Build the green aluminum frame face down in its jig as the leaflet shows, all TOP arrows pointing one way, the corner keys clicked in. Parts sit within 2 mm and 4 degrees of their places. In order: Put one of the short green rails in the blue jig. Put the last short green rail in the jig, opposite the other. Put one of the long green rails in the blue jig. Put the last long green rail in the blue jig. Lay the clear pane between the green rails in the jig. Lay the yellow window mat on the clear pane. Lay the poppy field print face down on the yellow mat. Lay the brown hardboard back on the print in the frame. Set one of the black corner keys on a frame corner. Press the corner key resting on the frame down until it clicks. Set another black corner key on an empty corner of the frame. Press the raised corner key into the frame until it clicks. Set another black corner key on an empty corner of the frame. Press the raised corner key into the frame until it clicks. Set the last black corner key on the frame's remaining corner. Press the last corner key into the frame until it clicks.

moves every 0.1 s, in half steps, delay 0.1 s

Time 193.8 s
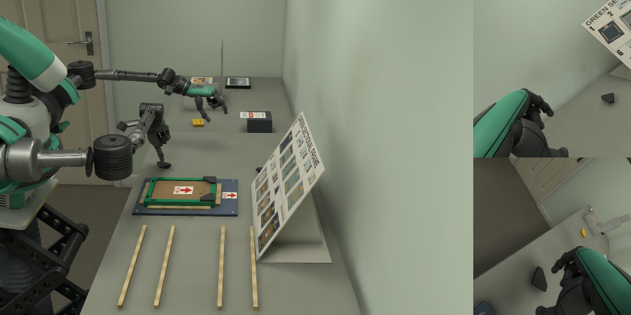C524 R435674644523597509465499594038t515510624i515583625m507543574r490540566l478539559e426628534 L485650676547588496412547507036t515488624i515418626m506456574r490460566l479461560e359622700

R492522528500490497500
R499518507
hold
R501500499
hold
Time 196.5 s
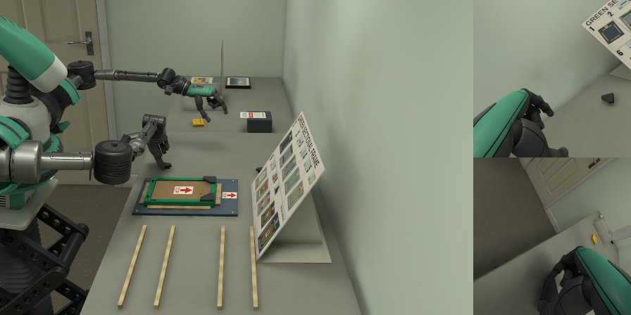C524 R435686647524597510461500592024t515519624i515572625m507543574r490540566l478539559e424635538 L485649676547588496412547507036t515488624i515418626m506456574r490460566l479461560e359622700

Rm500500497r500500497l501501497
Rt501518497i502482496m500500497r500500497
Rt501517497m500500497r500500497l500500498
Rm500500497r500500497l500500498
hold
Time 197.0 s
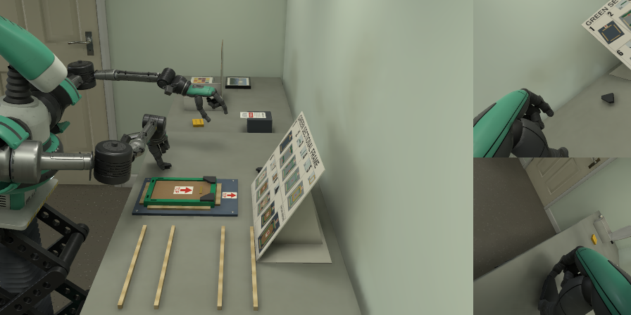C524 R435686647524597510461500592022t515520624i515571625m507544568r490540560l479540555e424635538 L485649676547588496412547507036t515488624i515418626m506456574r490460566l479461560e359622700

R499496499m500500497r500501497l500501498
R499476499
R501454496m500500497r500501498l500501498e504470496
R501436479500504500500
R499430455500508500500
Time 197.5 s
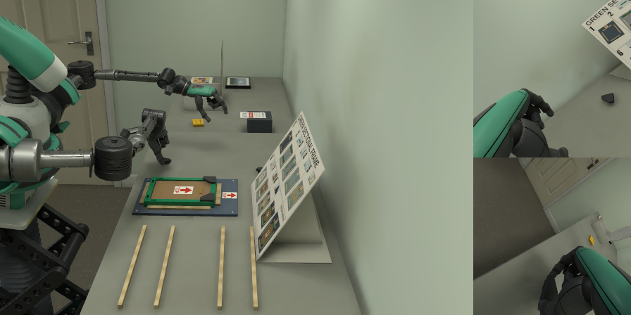C524 R435677645524597510462500593022t515520624i515571625m507544564r490541557l478541552e425630536 L485649676547588496412547507036t515488624i515418626m506456574r490460566l479461560e359621700

R501452421500514500500t502518496m500501499r500501499l500501499 L499500499
R502480394500518500500
R500496381499520501500e506486381
R500500378499520501500r499501499e496486383
R500500378499520501500e484492383
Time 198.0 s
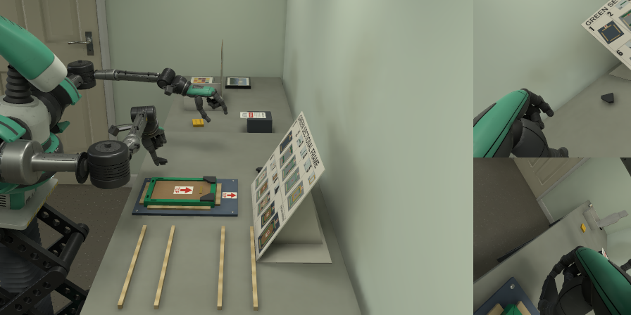C524 R435671618526596506478500597023t515520624i515571625m507545563r490542556l478542551e427625508 L485650676547588496412547507036t515488624i515418626m506456574r490460566l479461560e359622700

R498502380499520501500e473496383
R498500380499520501500e463496391
R500502381499520501500e454498392
R502508394499518501500e450502405
R499514414499514501500e453506425
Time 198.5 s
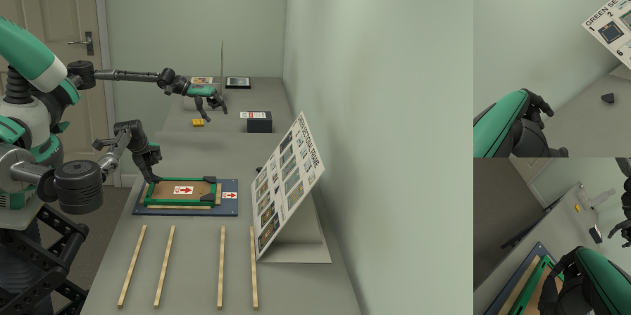C524 R436671589526596502494499600023t515520624i515571625m507545563r490542556l478542551e420624483 L485649676547588496412547507036t515488624i515418626m506456574r490460566l479461560e359622700

R500524448499508501500e469510457
R501532479
R501522496
hold
hold
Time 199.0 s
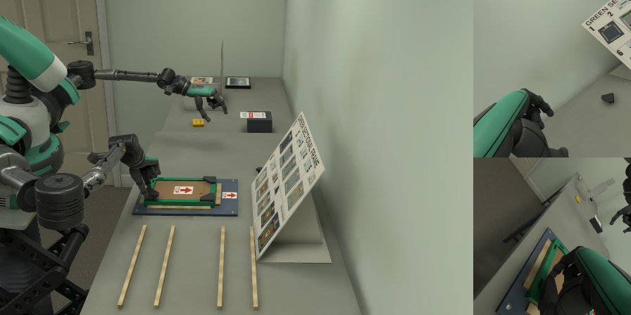C524 R436677579525597501499500600023t515520624i515571625m507545563r490542556l478542551e412626472 L485649676547588496412547507036t515488624i515418626m506456574r490460566l479461560e359622700

hold
hold
R499504501501502499500
R497508503
R496508502503502497500
R496508502
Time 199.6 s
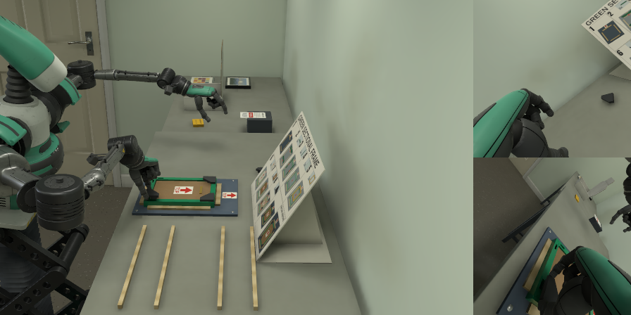C524 R436678580526596501500499600023t515520624i515571625m507545563r490542556l478542551e412627472 L485649676547588496412547507036t515488624i515418626m506456574r490460566l479461560e359622700

R499508501
R500508500t501513498i501487497r500501500
Rt500505499i500496499r500501500
Rt500499500i500501500r500499500
Rt500499500r500499500
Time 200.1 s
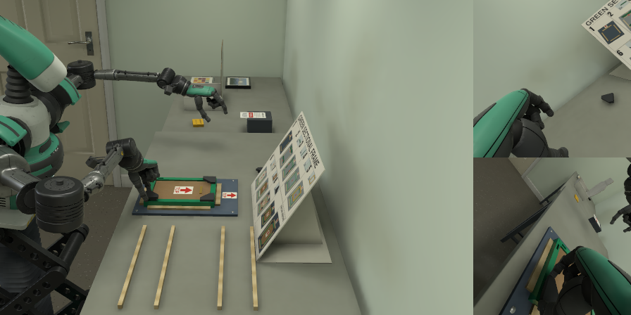C524 R435679580527596502500498600025t515519624i515572625m507545563r490543556l478542551e412628472 L485649676547588496412547507036t515488624i515418626m506456574r490460566l479461560e359622700

Rt500498500i501502500
Rt500498500i500502500
Rt500495500i500506500m500500502r500500501l500499501
Rt500495500i500507500m500499506r500498503l500500503
Rm500498507r500499506l500499504
Ri500503500m500499507r500499504l501498506
Rm500500505
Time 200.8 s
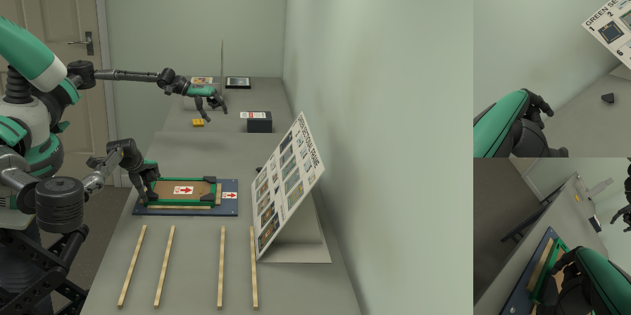C524 R435679580527596502500498600034t515513624i515581625m507543570r490540561l478541555e412628472 L485649676547588496412547507036t515488624i515418626m506456574r490460566l479461560e359622700

Rr500500502l500500502
Rm500501502r500500502l500500502
Rr500500502
Rr500500502l501499502
R499496501r500500502l501499501
R500482506r500500502
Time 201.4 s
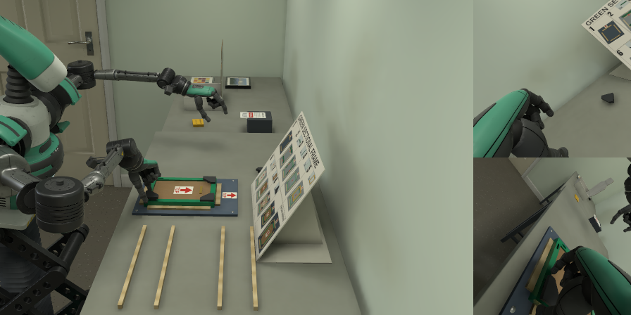C524 R435679580527596502500498600035t515512624i515581625m507544574r490540565l479539560e412628472 L485649676547588496412547507036t515488624i515418626m506456574r490460566l479461560e359622700

R503470511
R508476524499500501500
R509492534496498502500
R508506527
R505512513
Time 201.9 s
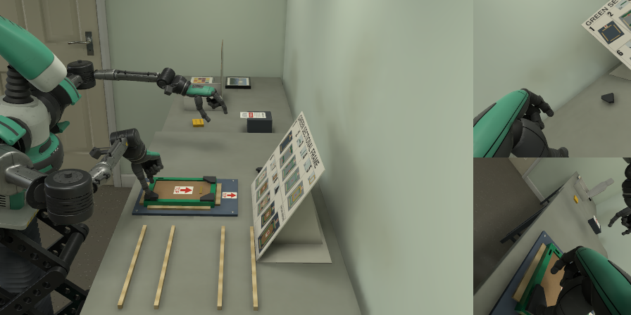C524 R437675586526596500499500600035t515512624i515581625m507544574r490540566l479539560e416626477 L485649676547588496412547507036t515488624i515418626m506456574r490460566l479461560e359622700

R501512501
R500510497
R500512497
R501516499t499501500
R503520500t500502500
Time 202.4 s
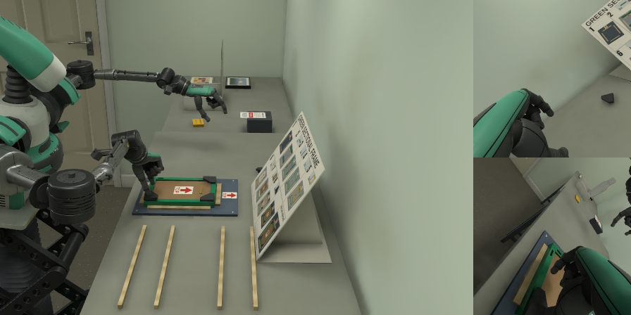C524 R437677586527596500500500600036t515511624i515581625m507544574r490540566l479539560e417627478 L485649676547588496412547507036t515488624i515418626m506456574r490460566l479461560e359622700

R504524498
R504526496
R503524497503500503500t503502501
R504524496t504502501
R506522497t506502501e497504494
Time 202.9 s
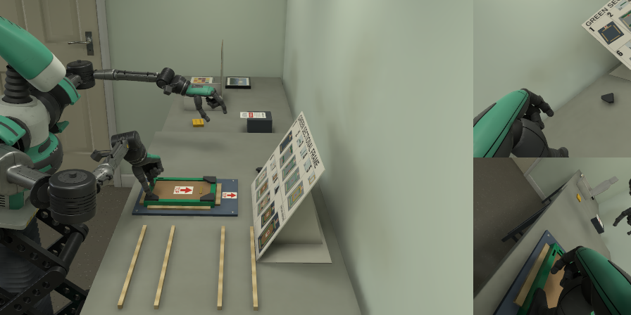C524 R436678587527596499500501600035t511512624i515581625m507544574r490540566l479539560e417628479 L485649676547588496412547507036t515488624i515418626m506456574r490460566l479461560e359622700

R506510497
R506494497t508502502
R503476497
R500460497t505501501
R499460499t499499499
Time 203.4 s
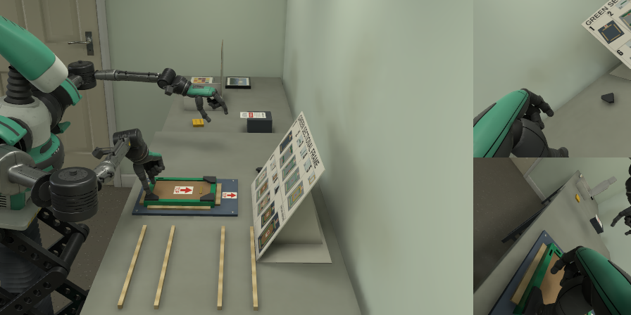C524 R437675586526597499500501600034t518514625i515581625m507544574r490540566l479539560e417626479 L486650676547588496412547507036t515488624i515418626m506456574r490460566l479461560e359622700

R499472501t497498499
R500486500
Rt498499500
hold
hold
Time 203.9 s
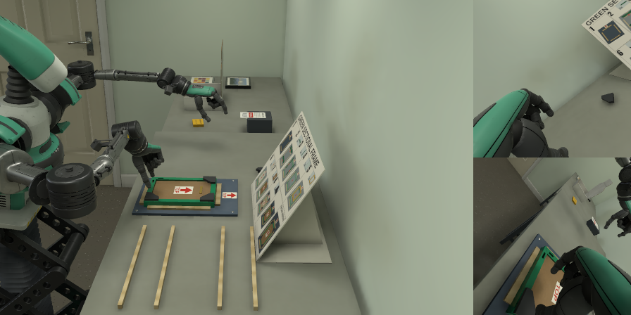C524 R437670586526597500500500600035t515512625i515581625m507544574r490540566l479539560e417624478 L485649676547588496412547507036t515488624i515418626m506456574r490460566l479461560e359622700

R509496481501508501500 L515508487499492504500t500501500i500498500
R520490458506518503500 L532516472496482510500
R534486433510528504500 L553524456492470514500
R542482413514536505500 L565530446489460517500t500501500e605542473
R548480400516540504500 L576536437486454520500e626542454
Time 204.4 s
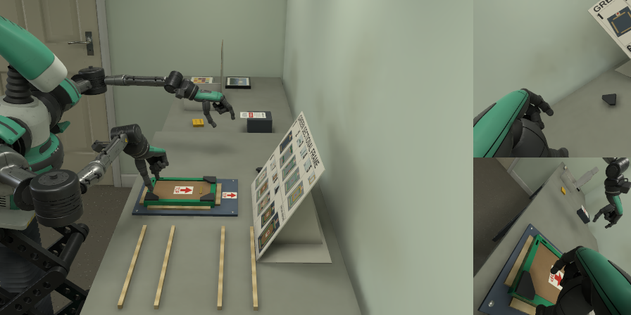C524 R442668576524597501515495599035t515512625i515581625m507544574r490540566l479539560e412624471 L493654670540592498409539490038t515489624i515417626m506456574r490460566l479461560e369627699

R550478393517542502500 L582538434484452520500
R550478393517544502500 L583540433479450519500
R550478393516546501500 L583540433478450518500
R551476391516546498500e421492455 L583540433478450515500
R551478391517546497500e426492465 L580540436478450512500
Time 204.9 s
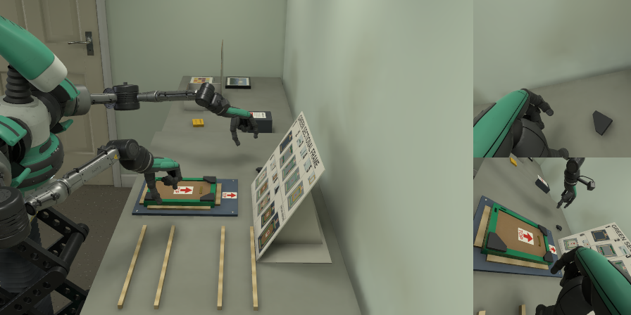C524 R456662547523597507554481582035t515512625i515581625m507544574r490540566l479539560e390625453 L515665652523597494418516445038t515490624i515417626m506456574r490460566l479461560e403637681

R550478393517544494500 L572538442478454509500
R548478391515544493500 L558532450480462503500
R547478393515546493500 L536534468487476502500
R548476394514546491500 L518530487494488500500
R550478396512544490500 L507518498
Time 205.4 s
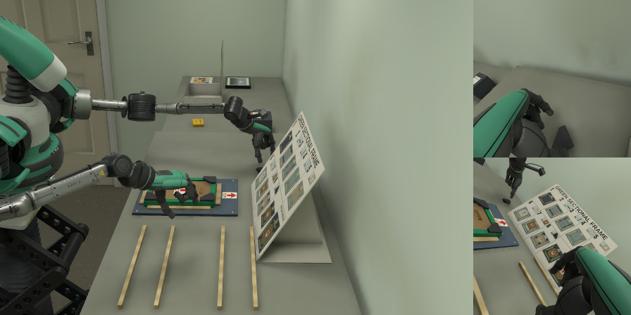C524 R471656518533594511581466549035t515512625i515581625m507544574r490540566l479539560e372624445 L530675639520597485440500420038t515490624i515417626m506456574r490460566l479461560e422637653

R547478398511544488500
R542480407508540488500
R536482418508536488500
R527488440505526491500
R517492461503516494500 L500500500
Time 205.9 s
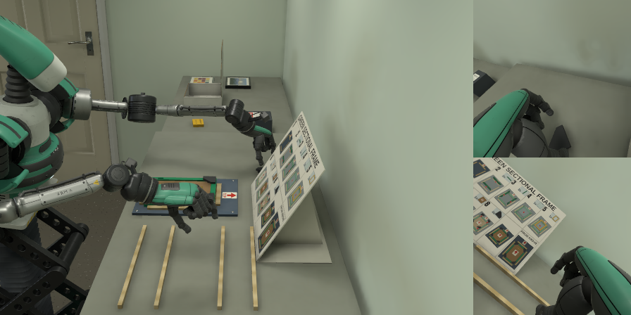C524 R483650492545589506588454512035t515512625i515581625m507544574r490540566l479539560e366624444 L530676639521597485441500420038t515490624i515417626m506456574r490460566l479461560e423637651

R508496483500508497500
R503498494
hold
hold
L498514496
L498528493
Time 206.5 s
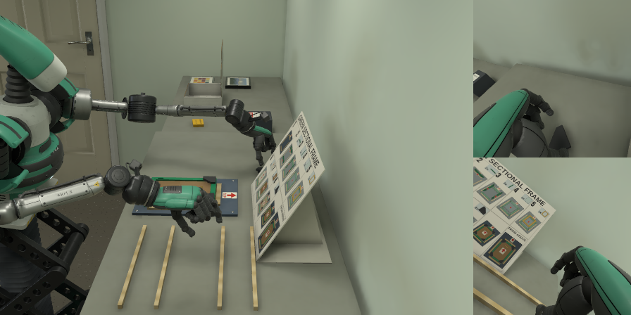C524 R485650489546588504588453509035t515512625i515581625m507544574r490540566l479539560e366624444 L530676639521597485441500420038t515490624i515417626m506456574r490460566l479461560e423637651

L500532494
L500528497
L499524499
L500520500
L500512500
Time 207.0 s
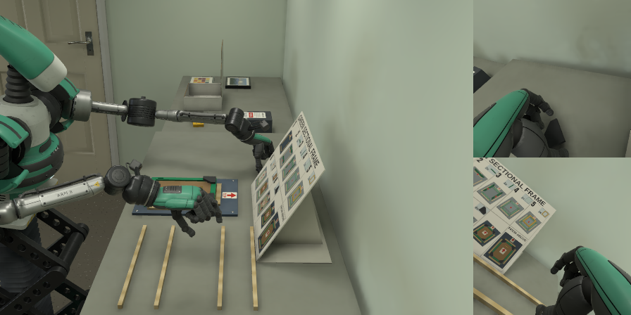C524 R485650489546588504588453509035t515512625i515581625m507544574r490540566l479539560e366624444 L530684638521597485441500420038t515490624i515417626m506456574r490460566l479461560e422641649

hold
hold
Lt500497500i500501500
Lt500495500i500503500
hold
Lt500496500i500504500
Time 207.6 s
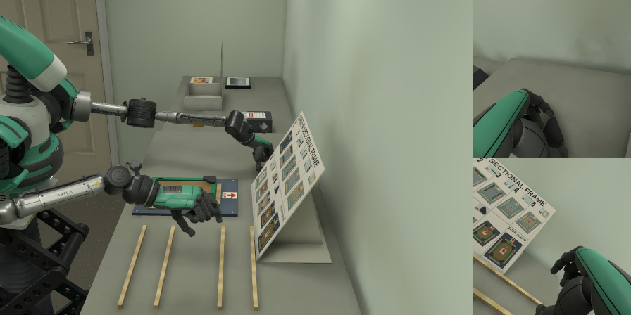C524 R485650489546588504588453509035t515512625i515581625m507544574r490540566l479539560e366624444 L530685638521597485441500420033t515485624i515419626m506456574r490460566l479461560e422641649

Lt500496500i500505500
Li500505500
Lt500497500i500506500
Lt500496500i500507499
Lt500496500i500507499
Lt500498499i500504499
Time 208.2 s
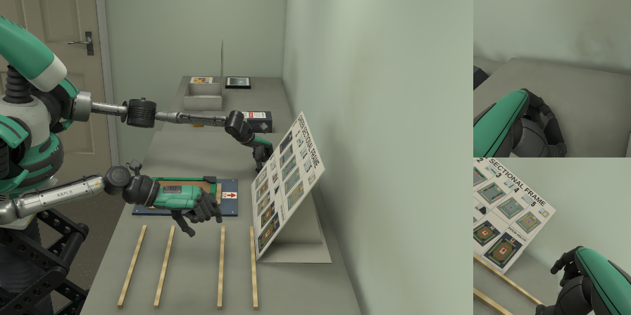C524 R485650489546588504588453509035t515512625i515581625m507544574r490540566l479539560e366624444 L530685638521597485441500420025t515481625i515426626m506456574r490460566l479461560e422641649

Lt501491498i501509498m500500498r500500499l500499498
Lt501484497i502515497m500500497r500500497l500500497
Lt501482496i502517496m500500497l501500497
Lm500500497r500500497l501500497
Lm500500497r500500497
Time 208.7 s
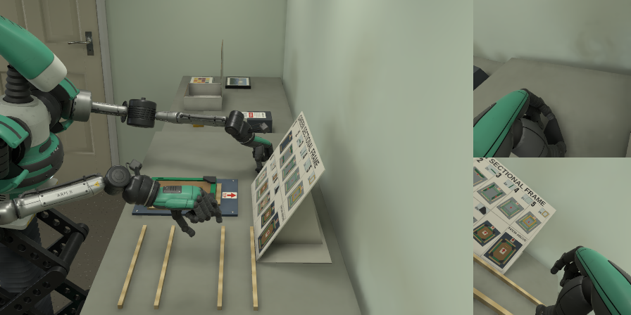C524 R485650489546588504588453509035t515512625i515581625m507544574r490540566l479539560e366624444 L530685638521597485441500420023t515480624i516429625m506456571r490460563l479461557e422641649

Lt501483497i502517496m500500497l500500498
Lm500500497r500500497l500500498
L500496500
L500476500m500500497r500499497l500499498
L496452499500502500500
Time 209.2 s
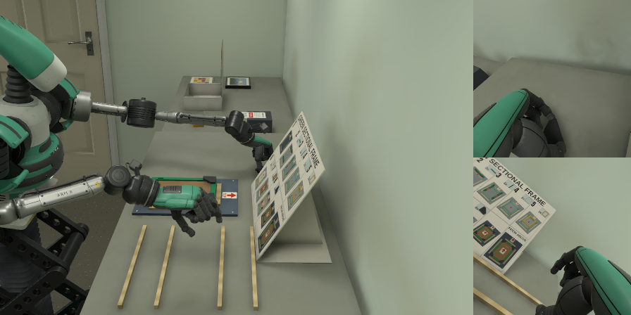C524 R485650489546588504588453509035t515512625i515581625m507544574r490540566l479539560e366624444 L530685638521597485441500420023t515480624i516429625m507456567r490460559l479461554e422641649

L480434495500516500500m500500497l500499498e490480543
R499498501 L462430488500530500500e476486568
L439454483500546500500m500499498r500499499l500499499
L423484476499558501500
L417498474499564501500
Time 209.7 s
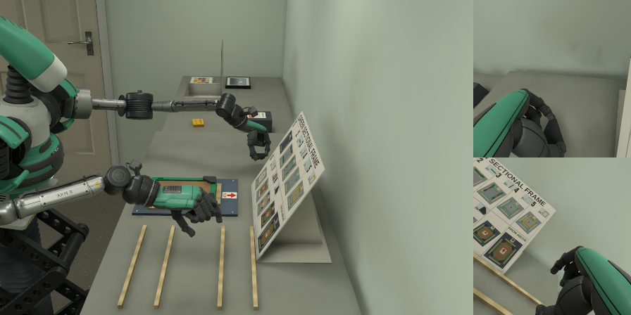C524 R485650489546588504588453509035t515512625i515581625m507544574r490540566l479539560e366624444 L523671636518597481425501433023t515480624i516429625m507456563r490459557l478459552e417638662

L417500474499566501500r499499499
L419500472499566501500
L417502471499566501500
L417500471499566501500e452492545
L419500472499566501500
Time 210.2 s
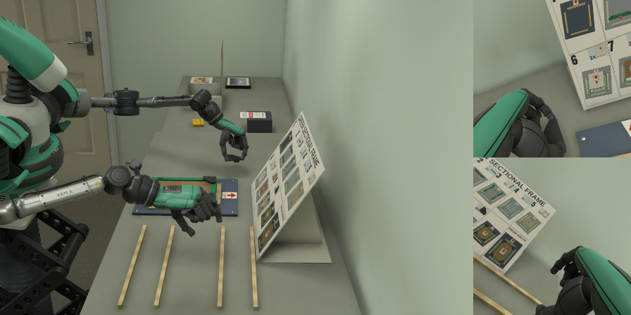C524 R485650490546588504588453509035t515512625i515581625m507544574r490540566l479539560e366624444 L500671628504597475401501487023t515480624i516429625m506455562r490458556l478459551e402642680

L419500472499564501500
L419500472499564501500
L417500471499566501500
L419500469499566501500
L419500469499566501500
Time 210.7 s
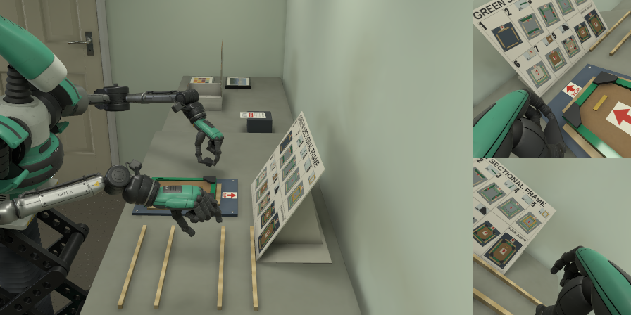C524 R485650490546588504588453509035t515512625i515581625m507544574r490540566l479539560e366624444 L478671621489597478411501545023t515480624i516429625m506455562r490458556l478459551e392640688

L417500471499566501500
L417498471499564501500
L419500469500564503500
L419500469500566503500
L419500469499564501500e514502491
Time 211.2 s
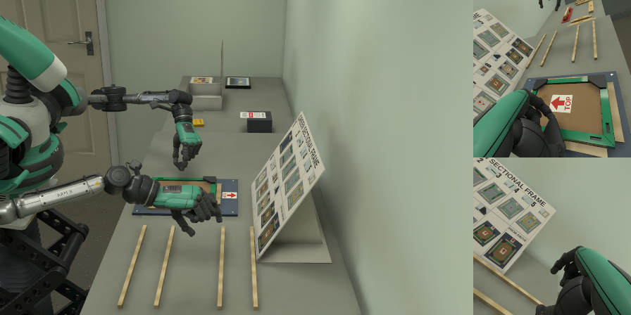C524 R485650490546588504588453509035t515512625i515581625m507544574r490540566l479539560e366624444 L456671613478597488451500587023t515480624i516429625m506455562r490458556l478459551e390641689

L424504472499558501500
L434510476499550501500
L459524485500532503500
L483532495500514503500
L496522499
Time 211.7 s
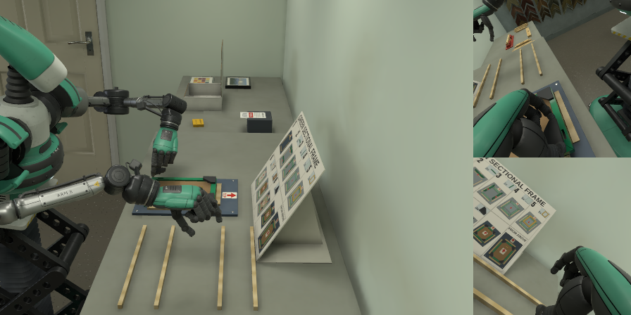C524 R485650490546588504588453509035t515512625i515581625m507544574r490540566l479539560e366624444 L438673607475597500497500600023t515480624i516429625m506455562r490458556l478459551e392643687

Lt502483496r500499500
hold
hold
hold
L500502503500500497500
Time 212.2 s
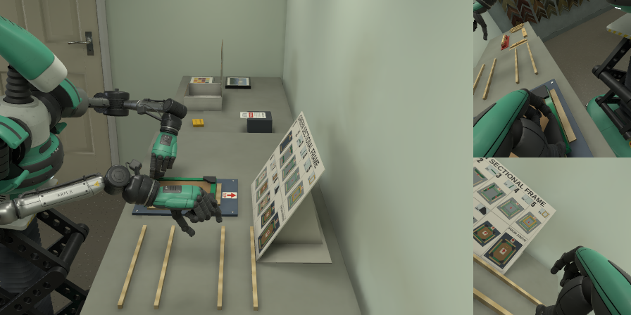C524 R485650490546588504588453509035t515512625i515581625m507544574r490540566l479539560e366624444 L437676607474597500498500600023t515480624i516428625m506455562r490457556l478459551e392645687

L500504506500500494500
L497506506
L497506506500498497500
L499506504500498497500
L500506500t501487498i501513498
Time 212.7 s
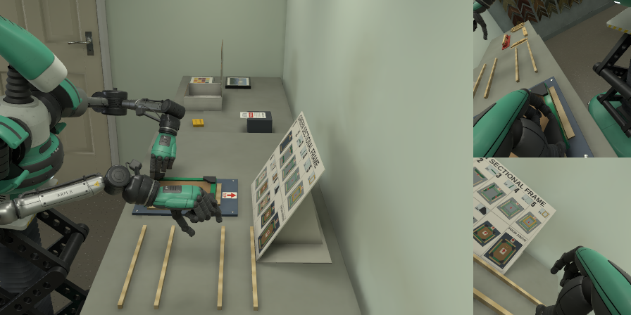C524 R485650490546588504588453509035t515512625i515581625m507544574r490540566l479539560e366624444 L437678608477597500498500600023t515480624i516428625m506455562r490457556l478459551e390644688

Lt500496499i500504499
L500502500t500501500i500499500
Lt500501500
Lt500502500i500498500
Lt500502500i500498500
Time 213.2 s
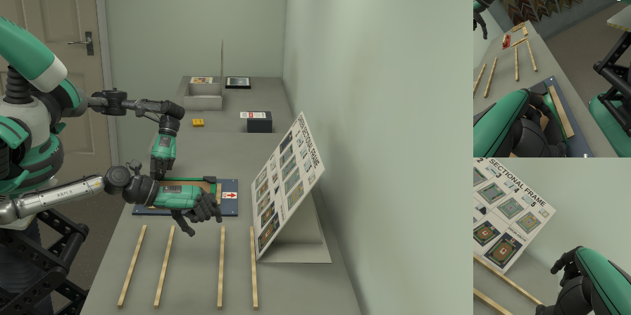C524 R485650490546588504588453509035t515512625i515581625m507544574r490540566l479539560e366624444 L437679608478597499498500600026t516482624i515426625m506455562r490457556l478459551e390644688

Lt500505500i500494500m500501502r500501501l500501501
Lt500505500i500494500m500501506r500500503l500501504
Li500495500m500500507r500501504l500501503
Lm500500506r500503504l501501506
Lm500500506r500502504
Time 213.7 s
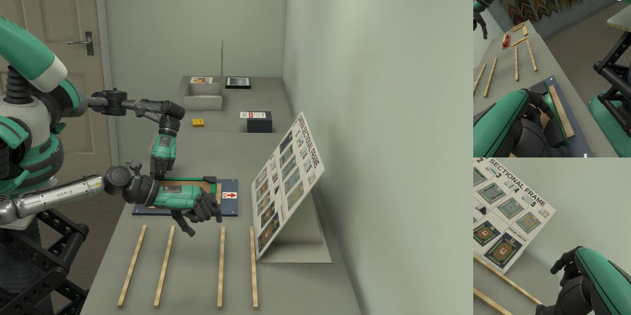C524 R485650490546588504588453509035t515512625i515581625m507544574r490540566l479539560e366624444 L437679608478597499498500600035t515487624i515419625m507456569r490458560l478460555e390644688

Lr500502504l501501504
Lr500500502
Lm500500501r500500502
hold
Lr500500502
hold
L500496500
L502482507
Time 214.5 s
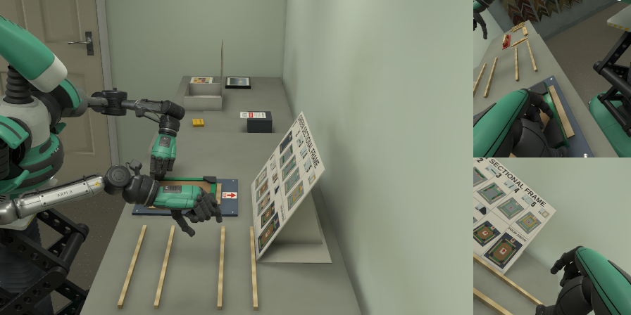C524 R485650490546588504588453509035t515512625i515581625m507544574r490540566l479539560e366624444 L437679608478597499498500600035t515488624i515419625m506456574r490460566l479461559e390644688

L503468517499502501500
L506476534500502503500
L510492548500502506500
L508504544
L505508527500500503500
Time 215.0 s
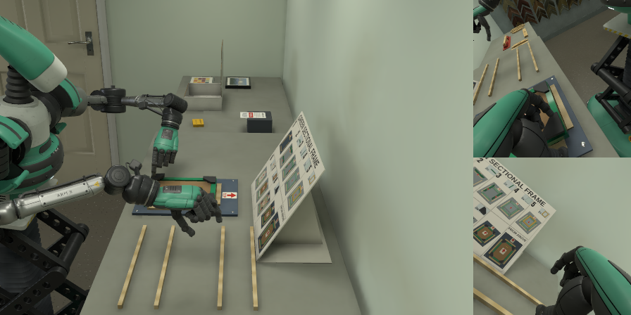C524 R485650490546588504588453509035t515512625i515581625m507544574r490540566l479539560e366624444 L439674615476597499499500600035t515488624i515419625m506456574r490460566l479461559e388642690

L502512513
L502512504
L500512500
L500514500
L499518501
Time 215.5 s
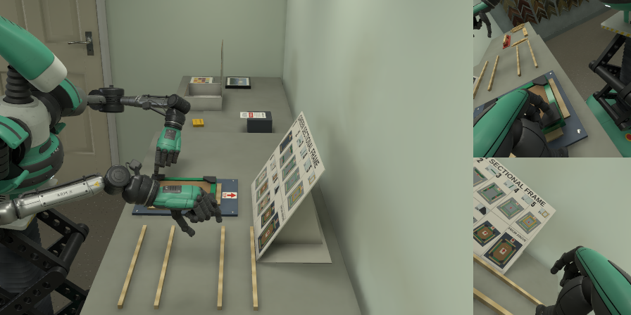C524 R485650489546588504588453509035t515512625i515581625m507544574r490540566l479539560e366624444 L439676618475597499499501600035t515488624i515419625m506456574r490460566l479461559e387642690

L499518501
L499518501i499500500
L499522501
L499522501
L499520501i499499501
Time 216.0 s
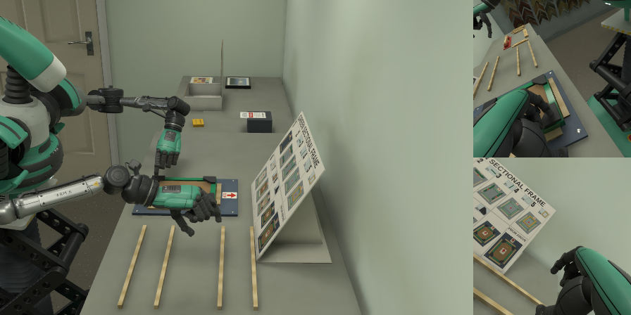C524 R484650489547588504588453509035t515512625i515581625m507544574r490540566l479539560e366624444 L439678618475597497499502600035t515488624i516420625m506456574r490460566l479461559e387643690

L499508501i499498501
L500494503
L499474501
L499458499
L499460499
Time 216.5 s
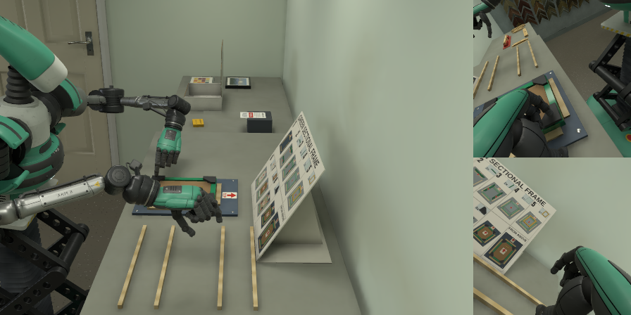C524 R485650490546589504588453509035t515512625i515581625m507544574r490540566l479539560e366624444 L439676618474597499499501600035t515488624i515418626m506456574r490460566l479461559e387642690

L500472500i500501500
L500486500
hold
hold
hold
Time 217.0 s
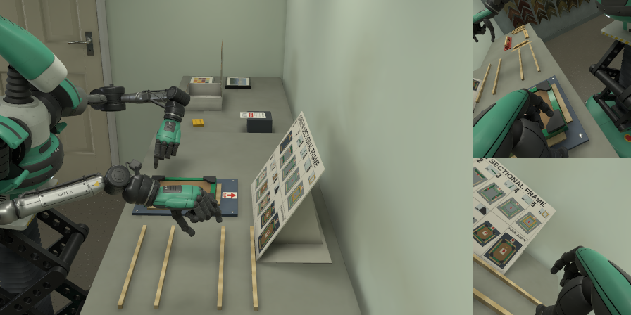C524 R485650490546588504588453509035t515512625i515581625m507544574r490540566l479539560e366624444 L439669618474597499499500600035t515488624i515419626m506456574r490460566l479461559e388641690

L509496514499490499500t499503500i500497500
L521490531494480497500t499508500i500492500e475480518
L534484549490468493500t500509500i500491500
L544480561488456489500
L550478570487448488500
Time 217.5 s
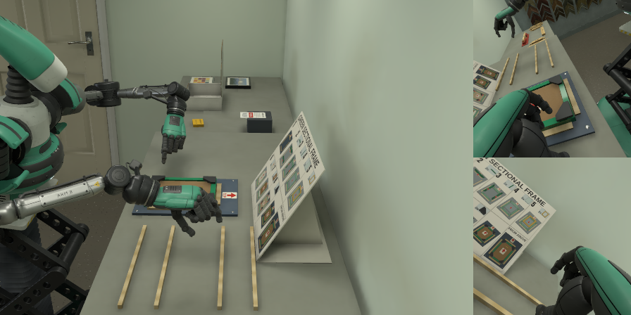C524 R485650490546588504588453509035t515512625i515581625m507544574r490540566l479539560e366624444 L446666627480597488476507597048t515496624i515410626m506456574r490460566l479461559e380636695

L554476574487446485500
L554474576488444483500
L554474576490444482500
L554476574492444482500
L554476574494444480500
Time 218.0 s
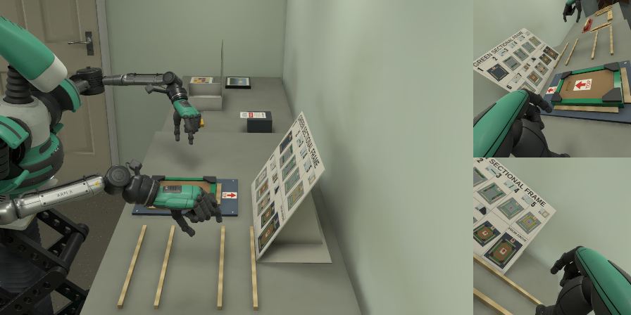C524 R485650490546588504588453509035t515512625i515581625m507544574r490540566l479539560e366624444 L461660645503597474437522574049t515497624i515410626m506456574r490460566l479461559e367627699

L554476574495444479500
L554478571498444479500
L554478568501444479500
L553476567502444480500
L548478560502450483500
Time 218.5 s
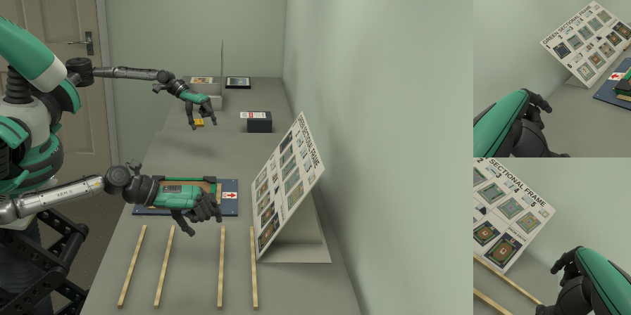C524 R485650490546588504588453509035t515512625i515581625m507544574r490540566l479539560e366624444 L478653668536592483413539529049t515497624i515409626m506456574r490460566l479461559e357618700

L542482548504458484500
L531488535504470487500
L520490522503480491500
L510496512503488497500
hold
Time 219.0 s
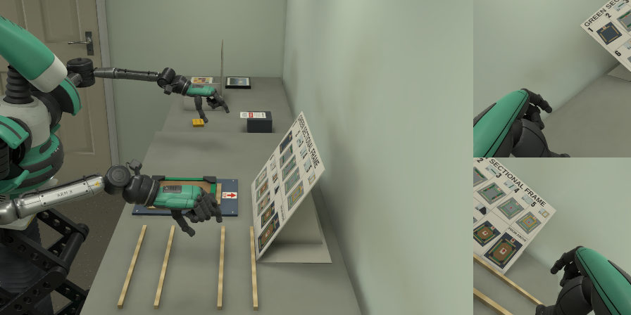C524 R485650490546588504588453509035t515512625i515581625m507544574r490540566l479539560e366624444 L485649677547588495412547508049t515497624i515409626m506456574r490460566l479461559e359619700

hold
L500500497
hold
hold
hold
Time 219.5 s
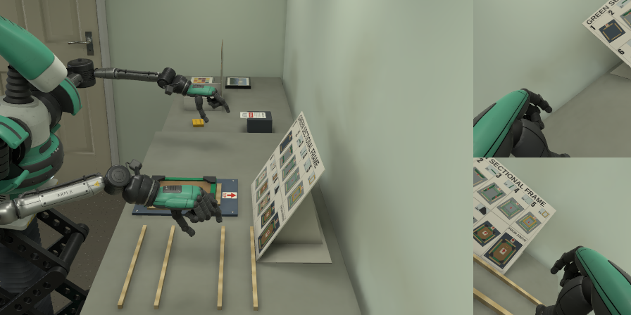C524 R485650490546588504588453509035t515512625i515581625m507544574r490540566l479539560e366624444 L486649677547588496412547507049t515497624i515409626m506456574r490460566l479461559e359620700

hold
hold
hold
hold
hold
